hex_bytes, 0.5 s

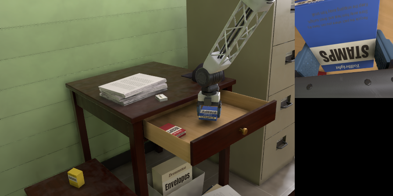R 255 554 1206, 0 100 0, 93 0 -37, 83. Camera 607, -3 35 94, 100 8 0

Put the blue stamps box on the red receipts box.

7C17CB7B47FE7FD78E441
